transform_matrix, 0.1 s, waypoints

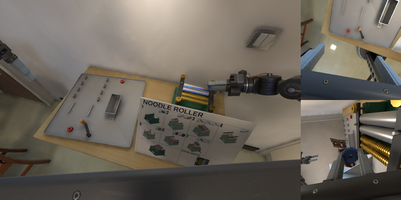R 497 -313 209, 31 88 -34, 3 -37 -93, 29. L 421 400 396, 0 0 -100, -17 -98 0, 110. Base. Head -3 56. Camera 120 -4 672, 56 -3 -83, -5 -100 0
right matrix: 0.949 0.032 0.313 0.497 -0.279 -0.373 0.885 -0.313 0.145 -0.927 -0.345 0.209; gripper: 0.029
left matrix: 0.985 -0.173 0.001 0.421 -0.173 -0.985 -0.003 0.400 0.001 0.002 -1.000 0.396; gripper: 0.110
base: 0.000 0.000 0.000
head: -0.055 0.977

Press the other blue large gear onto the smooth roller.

right matrix: 0.944 0.015 0.330 0.501 -0.323 -0.161 0.933 -0.373 0.067 -0.987 -0.147 0.198; gripper: 0.000
left matrix: 0.985 -0.173 0.000 0.422 -0.173 -0.985 -0.002 0.399 0.000 0.002 -1.000 0.396
head: -0.068 0.977
